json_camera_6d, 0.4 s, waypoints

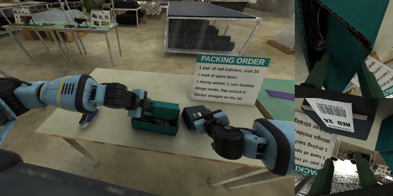R 252 64 505, 11 -29 95, -88 41 23, 36. L 14 46 510, 55 25 80, 15 -97 19, 47. Base. Camera 544, 0 -71 -71
{"right": {"position": [0.252, 0.064, 0.505], "rotation": [0.457, 0.864, 0.212, -0.883, 0.411, 0.226], "gripper": 0.036}, "left": {"position": [0.014, 0.046, 0.510], "rotation": [-0.820, -0.017, 0.572, 0.155, -0.969, 0.193], "gripper": 0.047}, "base": [0.000, 0.000, 0.000]}

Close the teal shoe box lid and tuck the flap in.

{"right": {"position": [0.252, 0.064, 0.506], "rotation": [0.457, 0.864, 0.211, -0.883, 0.411, 0.226], "gripper": 0.036}, "left": {"position": [0.012, 0.067, 0.512], "rotation": [-0.818, -0.007, 0.575, 0.155, -0.965, 0.209], "gripper": 0.063}, "base": [0.000, 0.000, 0.000]}
